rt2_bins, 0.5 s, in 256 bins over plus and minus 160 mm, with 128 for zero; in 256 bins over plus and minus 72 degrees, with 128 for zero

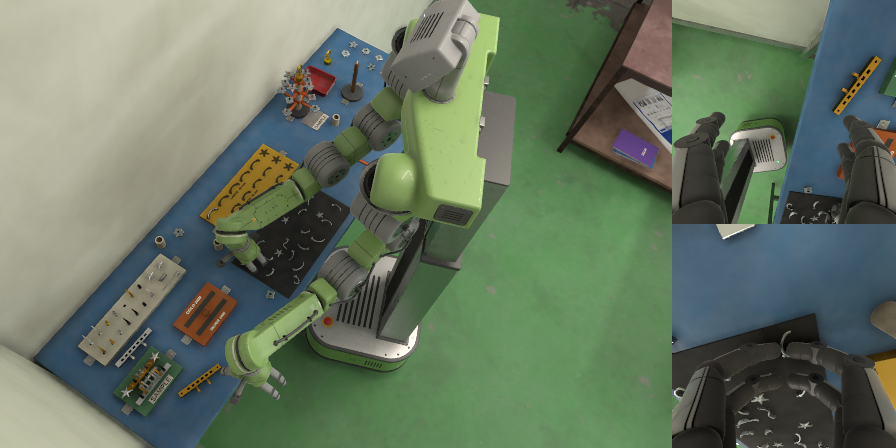R 416 168 5, -11 -16 -98, 82 -58 0, 5, tips 19 -10 131, 18 11 131, -18 11 131, -18 -11 131. L 297 532 129, 0 0 -100, 98 -18 0, 126, tips 18 74 147, 18 -74 147, -18 -74 147, -18 74 147. Base. Camera 150 791 1505, 2 -47 -88, -97 -21 9

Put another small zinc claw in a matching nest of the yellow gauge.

0 128 128 128 128 128 128 255 128 132 126 128 122 125 128 122 126 128 134 126 128 128 128 128 128 128 0 128 128 128 128 128 128 128 128 128 128 128 128 128 128 128
